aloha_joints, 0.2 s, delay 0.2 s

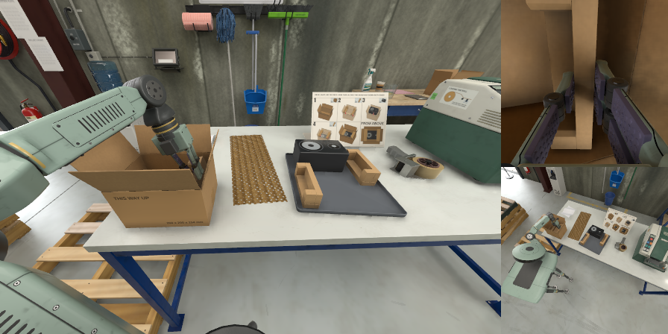R joints -67 118 80 91 46 93 -20, 696 69 138, -4 -28 -96, -17 -95 28, 19. Torso joints 610. Base. Head -12 35. Camera 242 -18 457, 80 -17 -57, -21 -98 0
[-1.173, 2.056, 1.390, 1.582, 0.809, 1.624, -0.347, 0.16, 0.610, 0.000, 0.000, 0.000, -0.208, 0.610]

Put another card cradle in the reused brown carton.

[-1.165, 1.880, 1.344, 1.670, 0.942, 1.620, -0.434, 0.08, 0.611, 0.000, 0.000, 0.000, -0.209, 0.610]
